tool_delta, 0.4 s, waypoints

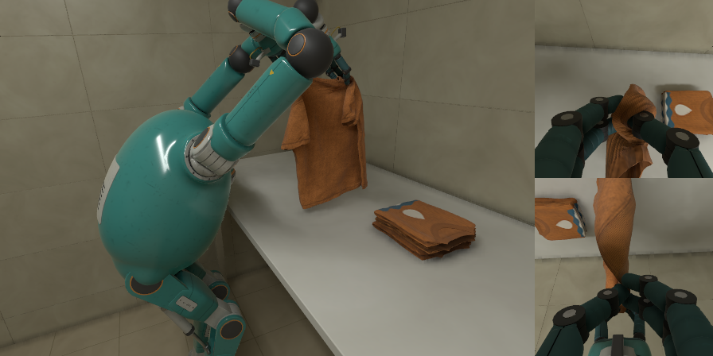R 86 36 962, 61 74 26, -40 1 92, 0, tips 0 -3 146, 12 6 147, -12 4 147. L 237 61 1017, 54 80 25, 40 1 -92, 0, tips 0 6 146, 12 -6 147, -12 -5 147. Base. Camera 490, -2 34 94, 100 5 0

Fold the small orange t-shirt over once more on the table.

R501502502t500526483i500479489m500480489 L499499503500500500500t500473483i500522489m500521489 B500500500
